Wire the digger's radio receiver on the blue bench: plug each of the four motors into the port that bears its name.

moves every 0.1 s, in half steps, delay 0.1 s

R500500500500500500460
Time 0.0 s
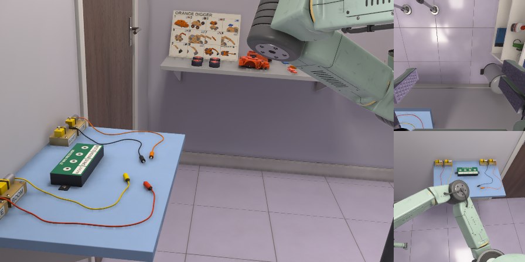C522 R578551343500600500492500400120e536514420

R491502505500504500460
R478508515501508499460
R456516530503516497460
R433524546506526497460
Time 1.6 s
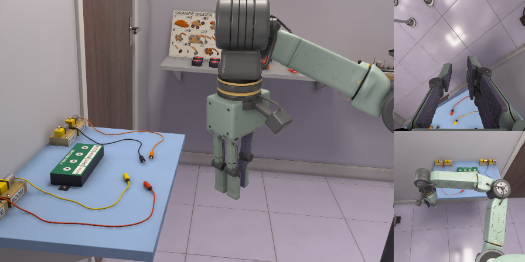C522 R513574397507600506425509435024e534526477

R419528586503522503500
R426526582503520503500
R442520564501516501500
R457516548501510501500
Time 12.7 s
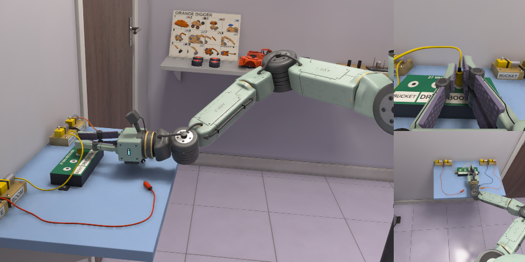C522 R437594470400506508508496600010e562555518

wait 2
R501512499500498497500
R501518499499498496500
R501524499499500493500
R500528497499500490500
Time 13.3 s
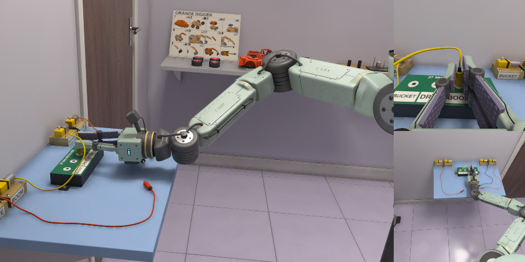C522 R437594470400505508507496600010e562555518

R500530497
R501532499
hold
hold
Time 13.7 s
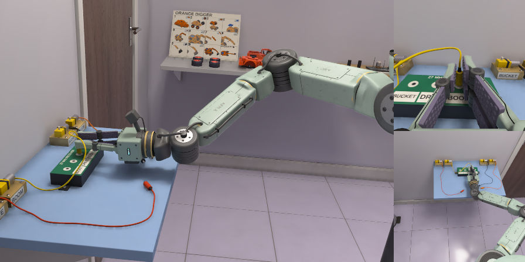C522 R437594470400506508508496600010e561555518

R500522497497500494500
R501514499497500497500
R500508497499498499500
R500504497
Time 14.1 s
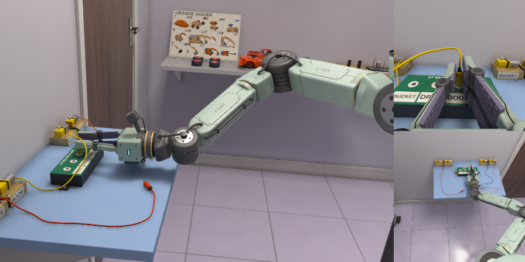C522 R437594470400505508508496600010e562555518

hold
hold
R500500497
R500496497
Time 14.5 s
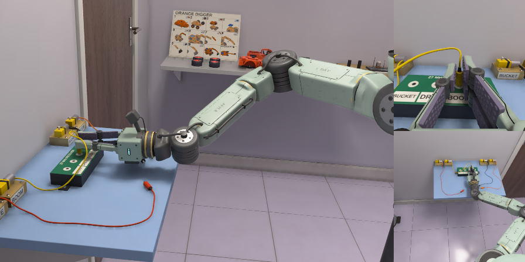C522 R437594470400506507507496600010e562555518

R500496497500500500500
hold
hold
R501494499500500503500
R501490499498500504500
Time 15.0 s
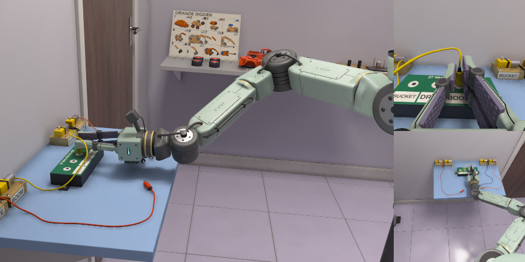C522 R437594470400506508508496600010e562554518

R501488499500500506500
R500486497
hold
hold
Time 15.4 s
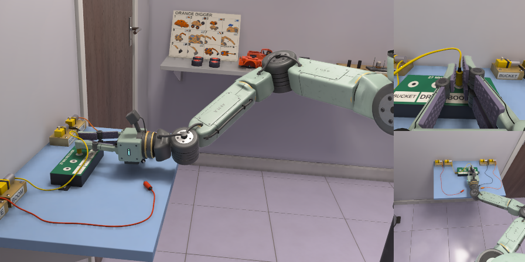C522 R437594470400505508508496600010e562555518

R501482499500498506500
R501480499
R500478497500500506500
hold
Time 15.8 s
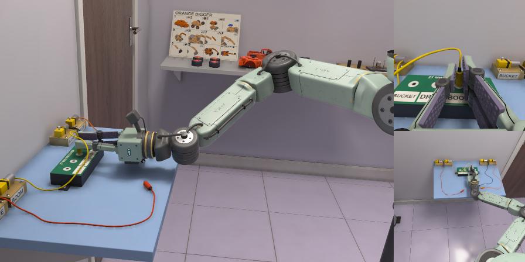C522 R437594470400505507507496600010e562555519

hold
R500492497500500503500e496494498
R499504499499498499500
R500512500499498496500
